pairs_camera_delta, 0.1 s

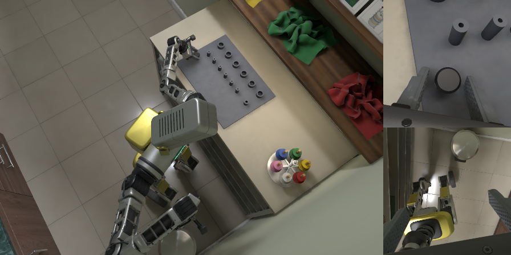R -21 320 1151, -1 32 95, -57 77 -27, 110. L 30 -449 1882, 62 15 77, 17 93 -31, 50. Base. Camera 1666, 1 -32 -95

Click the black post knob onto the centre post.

R: position x=+0 y=+0 z=+0 | L: position x=+2 y=+0 z=+1 rotation rx=+0.0 ry=+0.0 rz=+0.0 | base forward=+0 left=+0 turn_left=+0.0
